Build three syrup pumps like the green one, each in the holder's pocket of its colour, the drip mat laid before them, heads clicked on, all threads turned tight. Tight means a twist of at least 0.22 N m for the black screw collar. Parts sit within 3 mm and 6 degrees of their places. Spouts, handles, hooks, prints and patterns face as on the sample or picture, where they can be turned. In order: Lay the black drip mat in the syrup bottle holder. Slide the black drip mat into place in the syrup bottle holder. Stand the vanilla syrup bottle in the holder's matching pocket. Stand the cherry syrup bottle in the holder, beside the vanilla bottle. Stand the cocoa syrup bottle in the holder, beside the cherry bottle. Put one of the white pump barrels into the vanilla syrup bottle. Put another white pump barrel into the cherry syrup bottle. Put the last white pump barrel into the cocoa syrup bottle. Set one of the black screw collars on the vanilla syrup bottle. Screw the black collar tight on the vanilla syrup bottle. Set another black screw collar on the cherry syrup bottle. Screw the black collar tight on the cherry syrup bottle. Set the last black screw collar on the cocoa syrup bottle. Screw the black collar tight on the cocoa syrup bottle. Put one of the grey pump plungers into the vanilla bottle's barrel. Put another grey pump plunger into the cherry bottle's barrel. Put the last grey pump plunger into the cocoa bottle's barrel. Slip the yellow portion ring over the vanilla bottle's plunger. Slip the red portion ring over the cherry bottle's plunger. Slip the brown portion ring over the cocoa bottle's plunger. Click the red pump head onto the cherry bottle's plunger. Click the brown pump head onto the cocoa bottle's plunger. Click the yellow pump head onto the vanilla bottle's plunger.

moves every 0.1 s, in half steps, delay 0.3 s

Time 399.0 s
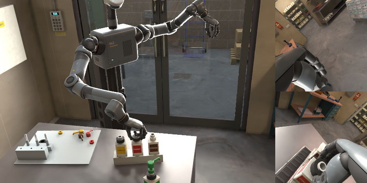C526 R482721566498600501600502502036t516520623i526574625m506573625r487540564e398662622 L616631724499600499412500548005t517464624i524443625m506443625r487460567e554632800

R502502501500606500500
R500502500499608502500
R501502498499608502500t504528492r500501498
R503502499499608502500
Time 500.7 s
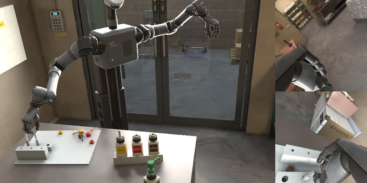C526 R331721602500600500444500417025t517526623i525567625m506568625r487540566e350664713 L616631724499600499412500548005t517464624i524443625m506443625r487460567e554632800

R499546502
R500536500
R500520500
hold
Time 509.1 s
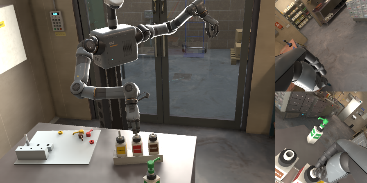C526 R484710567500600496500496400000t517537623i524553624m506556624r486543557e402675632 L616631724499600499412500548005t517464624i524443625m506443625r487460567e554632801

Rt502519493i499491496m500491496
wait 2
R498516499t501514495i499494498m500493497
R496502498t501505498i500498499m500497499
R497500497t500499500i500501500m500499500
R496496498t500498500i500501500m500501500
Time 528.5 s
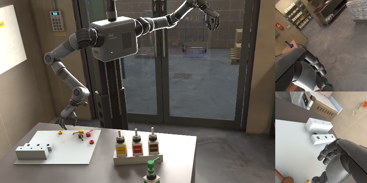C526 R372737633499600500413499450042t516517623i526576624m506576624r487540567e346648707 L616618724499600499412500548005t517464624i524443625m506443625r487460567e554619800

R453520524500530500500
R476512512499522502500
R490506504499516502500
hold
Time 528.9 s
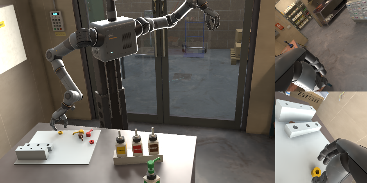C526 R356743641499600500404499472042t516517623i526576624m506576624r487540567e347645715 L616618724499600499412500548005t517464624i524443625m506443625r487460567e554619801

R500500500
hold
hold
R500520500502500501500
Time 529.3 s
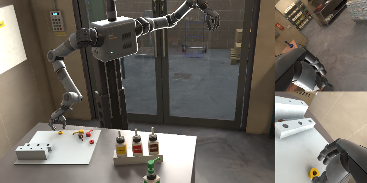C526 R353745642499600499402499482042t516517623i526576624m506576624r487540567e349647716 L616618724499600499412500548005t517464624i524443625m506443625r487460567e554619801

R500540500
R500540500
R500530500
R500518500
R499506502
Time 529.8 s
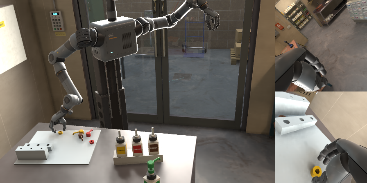C526 R353750643498600500402498482042t516517623i526576624m506576624r487540567e350650715 L616618724499600499412500548005t517464624i524443625m506443625r487460567e554619801

hold
hold
Rt500503500i500498500m500498500
Rt500505500i500496500m500496500
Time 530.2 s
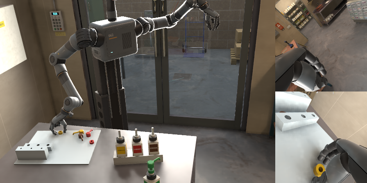C526 R353753643498600500402498482042t517517623i526576624m506576624r487540567e352652714 L616618724499600499412500548005t517464624i524443625m506443625r487460567e554619801

Rm500496500
Rt500505500i500496500m500496500
Rt500504500i500496500m500496500
Rt500504500m500496500
Rt500504500i500497500m500496500
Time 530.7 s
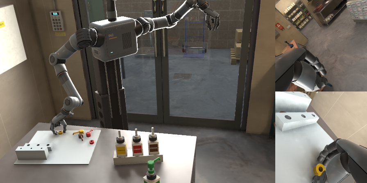C526 R353753643499600500402499482035t517521624i526572624m506572624r487540567e352652714 L616618724499600499412500548005t517464624i524443625m506443625r487460567e554619801

Rt500505500i500497500m500496500
Rt500505500i500497500m500496500
Rt500505500i500497501m500496501
Rt500506499i500497500m500496500
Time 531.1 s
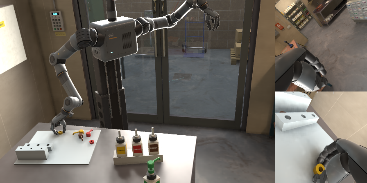C526 R353753643499600500402499482028t516524624i525568624m506568624r487540567e352652714 L616618724499600499412500548005t517464624i524443625m506443625r487460567e554619801

Rt500501500i500496500m500501500
Ri499494500
Rm500501500
Rt501506498i500499499m500496499
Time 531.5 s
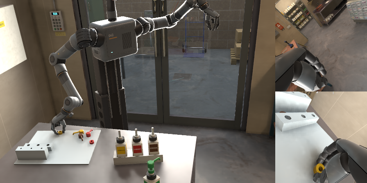C526 R353753643499600500402499482022t516526624i525565625m506565625r487540567e352652714 L616618724499600499412500548005t517464624i524443625m506443625r487460567e554619801

Rt501511497i500498498m500494498r500500497
R500500500t502515496i500497498m500493498
R501488498500496500500t501509498i500497499m500496499r500500497
R504476495500492500500r500500497e485478500
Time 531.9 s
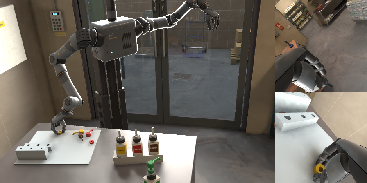C526 R353753643498600500402499482021t516526624i525563625m506565625r487540567e352652714 L616618724499600499412500548005t517464624i524443625m506443625r487460567e554619801

R519470486500480500500m500495498r500500497
R539470473501470498500r500500497
R559464457501466498500
R574460446500468500500r500500497e489504463
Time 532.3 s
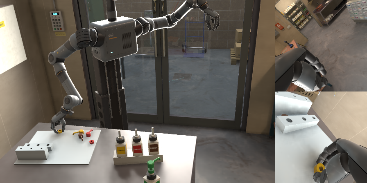C526 R354750642498600500403498477020t517528623i525563624m506565625r487540563e350650714 L616618724499600499412500548005t517464624i524443625m506443625r487460567e554619801

R583458441500472500500e493512454
R581456441500476500500e499520450
R580458442500478500500r500501498e504524450
R582458443500480500500e508528445
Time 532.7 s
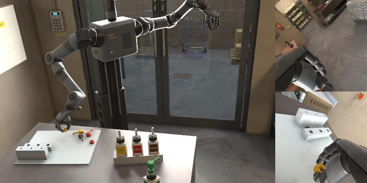C526 R368742632499600500411499455020t517528623i525563624m506565625r487540559e347648709 L616618724499600499412500548005t517464624i524443625m506443625r487460567e554619800

R583458441500480500500e512530440
R583460441501480498500t500508498r500502499e517532438
R581460441501480498500e522532436
R581460441500480500500e526532433
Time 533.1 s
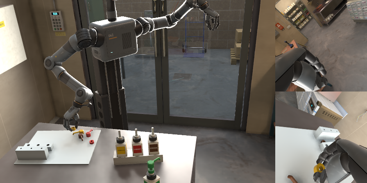C526 R385733620498600500419499441020t517528623i525563624m506565625r487541557e348653698 L616618724499600499412500548005t517464624i524443625m506443625r487460567e554619801

R583460441500482500500e532530429
R582460443501482498500e536526428
R583460441501482498500e541524428
R583462441500482500500t500509498i500496499e546522426
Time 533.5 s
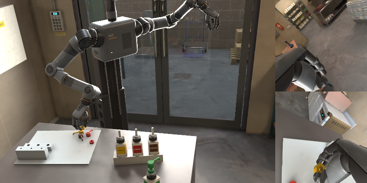C526 R403724607499600500429499430020t517528623i525563624m506565625r486543556e353660684 L616618724499600499412500548005t517464624i524443625m506443625r487460567e554619800

R583460441500480500500m500494498
R582462443500480500500
R583462441498480499500
R584462439498478499500t501510498i500496499
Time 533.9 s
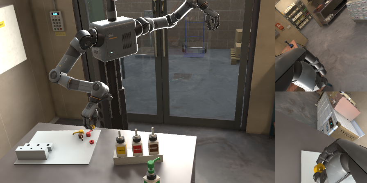C526 R421716594499600500439500421019t516528623i525563624m506565625r486543556e362666668 L616618724499600499412500548005t517464624i524443625m506443625r487460567e554619801

R583464441501478498500t501511498i500495499e556494432
R585464440501476498500m500493497e556488432
R581466441500472500500
R580470444498468499500
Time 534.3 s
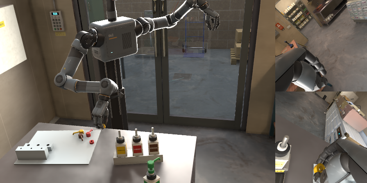C526 R439708581499600500452500412019t516528623i525563624m506565625r486543556e374668653 L616618724499600499412500548005t517464624i524443625m506443625r487460567e554619801

R562480456498470499500t501512497
R540490471501472498500
R521498487501478498500
R509502495498486499500
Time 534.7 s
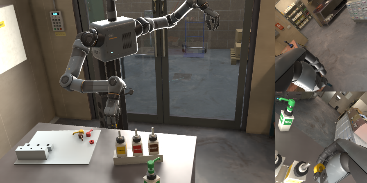C526 R457701569498600500471500404019t516528624i525563625m506564624r486543556e386665640 L616618724499600499412500548005t517464624i524443625m506443625r487460567e554619801

R501504498498492499500
hold
hold
hold
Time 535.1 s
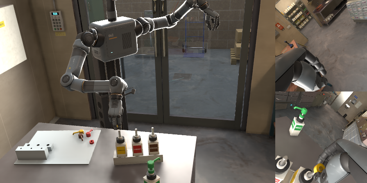C526 R461701566499600500485500401019t516528624i525563625m506564624r486543556e388663637 L616618724499600499412500548005t517464624i524443625m506443625r487460567e554619801

R499508502
R499516502501500498500
R499518502
R500514500
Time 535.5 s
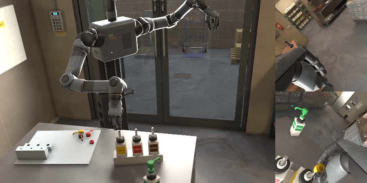C526 R461701566499600500486500401019t516528624i525563625m506564624r486543556e388663637 L616618724499600499412500548005t517464624i524443625m506443625r487460567e554619800

R500520500
R500528500
R500534500e498502504
R500536500
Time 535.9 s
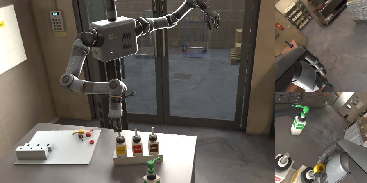C526 R461705566500600501486501401019t516528624i525563625m506564624r486543556e387664638 L616618724499600499412500548005t517464624i524443625m506443625r487460567e554619800

R498530499
R497522501
R499512502
hold
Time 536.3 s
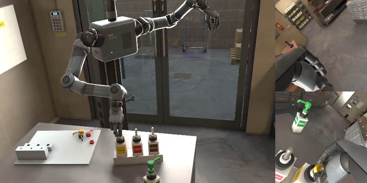C526 R461712566500600501486501401019t516528624i525563625m506564624r486543556e388665639 L616618724499600499412500548005t517464624i524443625m506443625r487460567e554619801

hold
Rt500509498i500496499m500495499
Rt500503500i500499500m500498500
Rt500499500i500501500m500501500
Rt500499500i500501500
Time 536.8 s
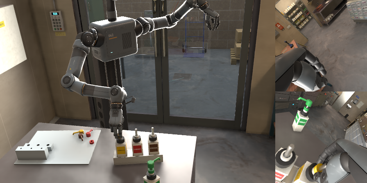C526 R461714566500600501486501401019t516528624i525563625m506564624r486543556e388666640 L616618724499600499412500548005t517464624i524443625m506443625r487460567e554619801

Rt500498500i500502500m500502500
Rt500498500i500503500m500503500
Rt500495500i501507500m500506500r500499502
Rt501492500i501511500m500509500r500499505
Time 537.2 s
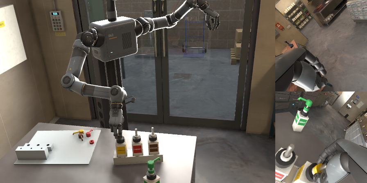C526 R461714566500600501486501401022t516526624i525564625m506566625r486543556e388666640 L616618724499600499412500548005t517464624i524443625m506443625r487460567e554619801

Rr500499505
Rr500499505
Rr500499505
Rr500499505
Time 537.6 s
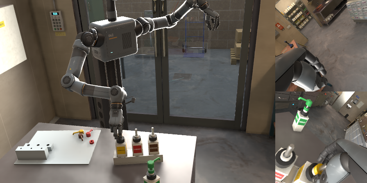C526 R461714566500600501486501401036t517520624i526573625m506573625r487542559e388666640 L616618724499600499412500548005t517464624i524443625m506443625r487460567e554619801

hold
hold
hold
R500498500
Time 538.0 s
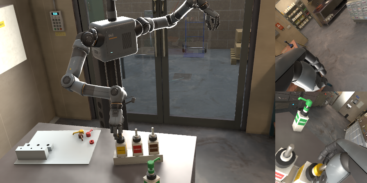C526 R461714566500600501486501401042t517517624i526576625m506576625r487541565e388666640 L616618724499600499412500548005t517464624i524443625m506443625r487460567e554619801

R500494500
R500470500
R497448503
R476440520
R453454541500498500500
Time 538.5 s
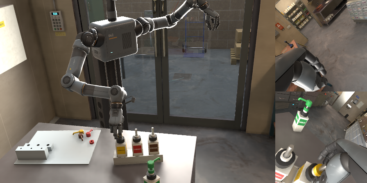C526 R461713566500600501486501401042t517517624i526576625m506576625r487541566e388666640 L616618724499600499412500548005t517464624i524443625m506443625r487460567e554619801

R433488557500496500500e423488539
R424524568e416488556
R421546569e419488566
R425554566500498500500
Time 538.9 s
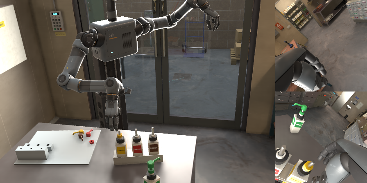C526 R454703572500600500487500401042t517517624i526576625m506576625r487541566e381664641 L617618724499600499412499548005t517464624i524443625m506443625r487460567e554619801

R428560563
R431564562
R432568560502498501500
R432570560e455474561
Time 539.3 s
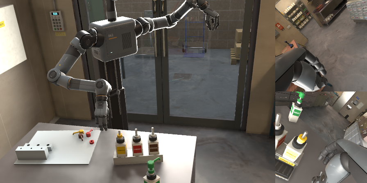C526 R438712587500600500489500401042t517517624i526576625m506576625r487541566e364661655 L616618724499600499412500548005t517464624i524443625m506443625r487460567e554619800

R434572559500498500500e463474558
R438574555
R445572549500498500500
R454566542
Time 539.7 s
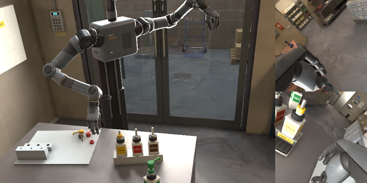C526 R423727600500600501490500400042t517517624i526576625m506576625r487541566e353657670 L616618724499600499412500548005t517464624i524443625m506443625r487460567e554619800

R471552527
R483538515500498500500
R494520504
R497508501
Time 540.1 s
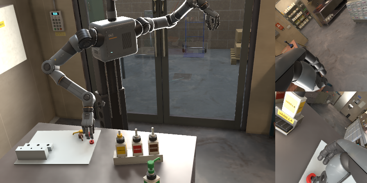C526 R412741610500600500491500400042t517517624i526576625m506576625r487541566e348654681 L616618724499600499412500548005t517464624i524443625m506443625r487460567e554619801

hold
hold
R500520500e507508494
R500540500e513518495
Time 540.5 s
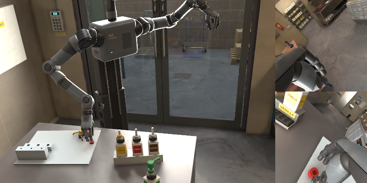C526 R411745611500600500492500400042t517517624i526576625m506576625r487541566e349655683 L616618724499600499412500548005t517464624i524443625m506443625r487460567e554619801

R501540498
R499530497
R500518500
hold
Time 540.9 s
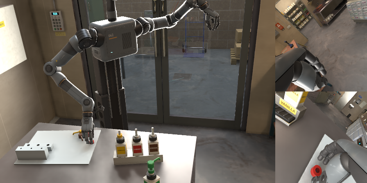C526 R411751611500600500492500400042t517517624i526576625m506576625r487541566e350657683 L616618724499600499412500548005t517464624i524443625m506443625r487460567e554619801

hold
hold
Rt500504500i500497500m500497500
Rt500506500i500495500m500495500
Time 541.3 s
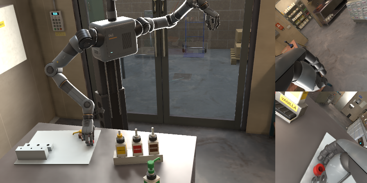C526 R411753611500600500492500400042t517517624i526576625m506576625r487541566e352659683 L616618724499600499412500548005t517464624i524443625m506443625r487460567e554619800

hold
Rt501507500i500495500m500495500
Rt501507499i500495500m500495500
Rt501507499i500495500m500495500
Rt501508499i500495500m500495500
